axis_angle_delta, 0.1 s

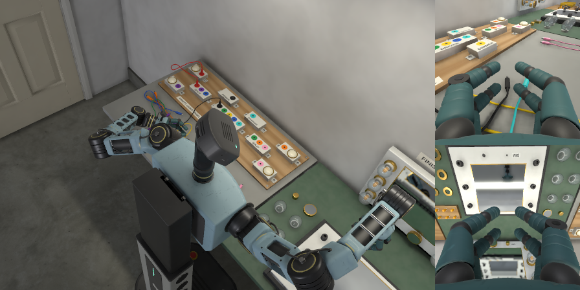R 322 -457 390, 0 0 -100, 0 100 0, 20, tips 19 -18 131, 19 18 131, -19 18 131, -19 -18 131. L 287 412 68, 59 -76 -26, -79 -61 0, 19, tips 19 18 131, 19 -18 131, -19 -18 131, -19 17 131. Base. Camera -430 -520 1500, 44 43 -79, 76 -64 7

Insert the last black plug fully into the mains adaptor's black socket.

right thumb: 0.0 0.0 0.0; index: 0.0 0.0 0.0; middle: 0.0 0.0 0.0; ring: 0.0 0.0 0.0
left position: 0.3 -0.3 -0.4; gripper: 2.0; thumb: 0.0 0.0 0.0; index: 0.0 -0.1 0.0; middle: 0.0 0.0 0.0; ring: 0.0 0.1 0.0
base: 0.0 0.0 0.0
